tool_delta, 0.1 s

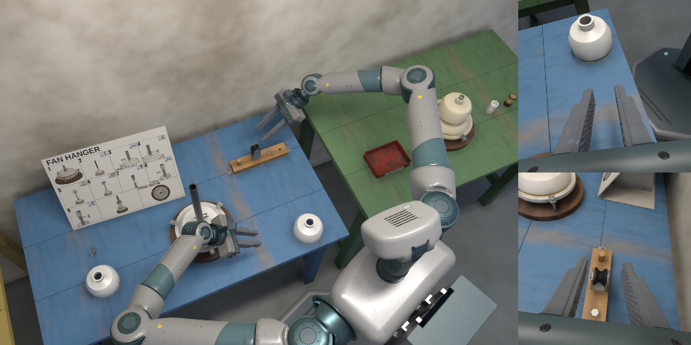R 38 1466 974, -65 71 -29, -40 0 92, 45. L 13 1518 582, 67 71 21, 28 1 -96, 28. Base. Camera 1655, 1 88 48, 100 -2 0

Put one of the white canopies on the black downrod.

R500500500 L507499511501500499521 B500500500
